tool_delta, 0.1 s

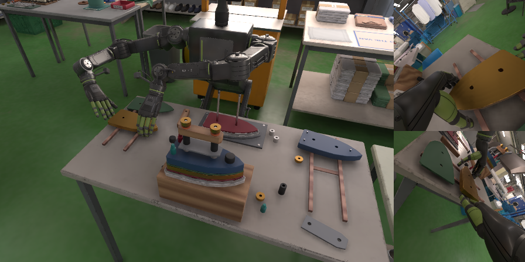R -439 684 946, -8 98 -21, 72 -9 -69, 27, tips 55 104 75, 27 141 100, 4 150 106, -17 145 97, -39 121 88. L -202 649 815, -5 100 2, 38 0 92, 91, tips 15 7 124, 21 -99 125, 4 -98 125, -13 -98 122, -27 -97 106. Base. Camera 667, 0 64 77, 100 0 0

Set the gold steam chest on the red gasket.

R500500500500500500501t500500500i500503496m500503496r500500500l500502497 L500500500500500500498t500498501i500500501m500500500r500500500l500499499
